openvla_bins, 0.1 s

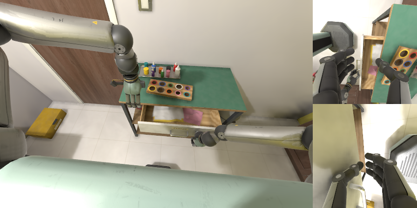R 276 247 825, 2 29 96, -8 95 -29, 4, tips 0 -12 145, 23 9 147, 0 9 146, -23 9 146. L -100 -23 604, 2 56 83, 10 -83 55, 52, tips 0 36 145, 23 -34 147, 0 -34 147, -23 -34 147. Base. Head 5 56. Camera 1492, 0 -56 -83

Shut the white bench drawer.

128 122 132 129 129 127 15 128 128 128 128 128 128 128 128 128 128 128 128 128 128 128 128 128 128 107 128 128 128 128 128 128 128 128 128 128 128 128 128 128 128 128 128
